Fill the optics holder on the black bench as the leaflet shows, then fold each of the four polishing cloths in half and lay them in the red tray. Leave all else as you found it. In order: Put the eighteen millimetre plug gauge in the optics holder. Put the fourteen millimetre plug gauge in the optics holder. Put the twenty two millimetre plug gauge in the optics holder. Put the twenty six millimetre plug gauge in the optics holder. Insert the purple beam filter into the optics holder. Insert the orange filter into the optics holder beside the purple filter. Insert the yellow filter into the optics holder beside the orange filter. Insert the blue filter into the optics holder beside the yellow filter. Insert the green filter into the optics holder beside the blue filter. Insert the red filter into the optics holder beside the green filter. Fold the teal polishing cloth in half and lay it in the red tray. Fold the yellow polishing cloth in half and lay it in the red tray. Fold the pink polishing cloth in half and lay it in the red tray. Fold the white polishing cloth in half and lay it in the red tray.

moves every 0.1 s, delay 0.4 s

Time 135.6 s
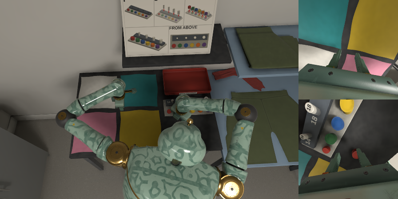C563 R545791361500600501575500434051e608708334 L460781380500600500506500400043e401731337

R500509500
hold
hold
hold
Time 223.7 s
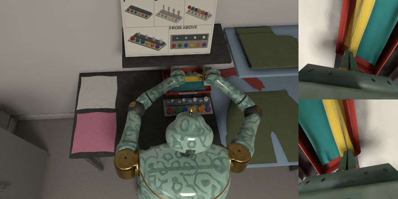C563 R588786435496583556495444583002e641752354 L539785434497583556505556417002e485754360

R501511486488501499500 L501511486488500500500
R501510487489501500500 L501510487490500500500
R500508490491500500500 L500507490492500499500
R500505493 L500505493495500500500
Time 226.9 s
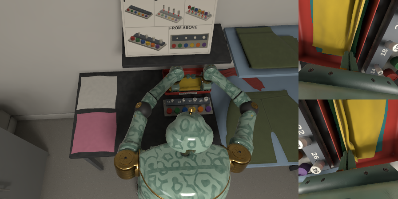C563 R589799419500600507494493600002e635749359 L540798418500600508505508400002e493753359

hold
hold
hold
R500499500500500500493
R500499500500500500493
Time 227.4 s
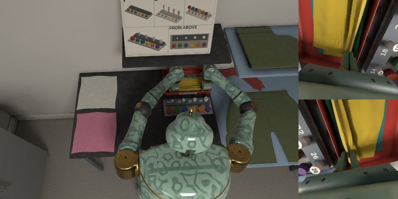C563 R589799419500600507494493600013e634749359 L540798418500600508505508400002e493753359

R500499499500500500495
hold
R500499499
hold
hold
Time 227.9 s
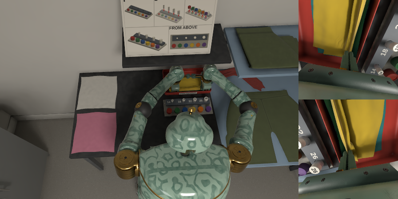C563 R589799419500600507494493600003e634749359 L540798418500600508505508400002e493753359

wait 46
R500497500 L500497500
R500494501501501500500 L500494502
R499489503501501501500 L500490504499499501500
R499486504 L501487505
R500485506 L500485506
R499486507 L500485507
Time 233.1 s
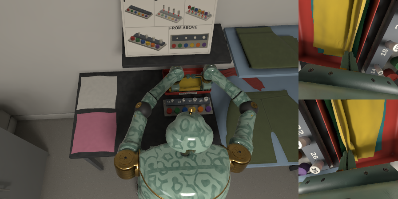C563 R589798419500600507494493600002e634749359 L540798418500600508505508400002e493753359

R499485508 L499484508
R499485508 L500485509
R500485508502500500500 L500485509502500500500
R500486509503500500500 L500485509503500500500
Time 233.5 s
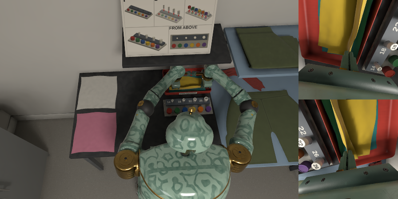C563 R589794421499600507495492600002e634747360 L540794420499600506506506400002e497748359

R500487508503500500500 L499486509503500500500
R499488507503500500500 L499488508503500500500
R499490506503500500500 L500491506503500500500
R499494504 L500494504
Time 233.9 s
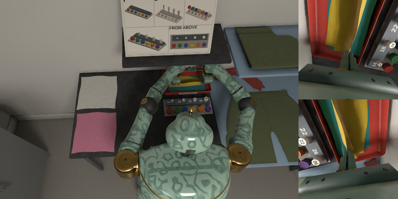C563 R588788425499600508495492600002e631743362 L540787424499600507506507400002e501740359

hold
L500498500
R500499499
hold
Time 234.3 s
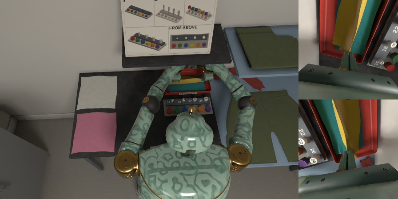C563 R588783428499599512495488599002e630741363 L540782427499599511506511401002e504735359

hold
hold
R500497501502500500500 L500497501503500500500
R500494503505500500500 L500495503505500501500
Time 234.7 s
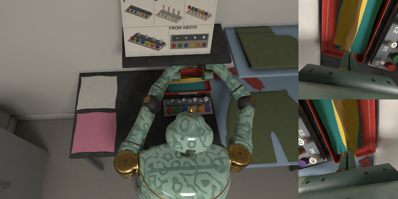C563 R588783429499599513495487599002e629741363 L540781428499599512506512401002e505734358

R500491506508500501500 L499492506508500501500
R500489508511500501500 L499490508511500501500
R500487510513500501500 L499488509513500500500
R499486510513500500500 L499487510514501500500
R499486511513500500500 L499486511514501500500
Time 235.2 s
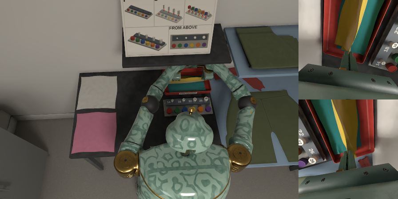C563 R588782430499599516495484599002e630741363 L540781429499599515506515401002e502736359

R499486511513500501500 L499487511513500501500
R499487511513500501500 L500487510512500501500e490499502
R500487511513500501500 L500486510513500501500
R500487509512500501500 L499487509512500500500
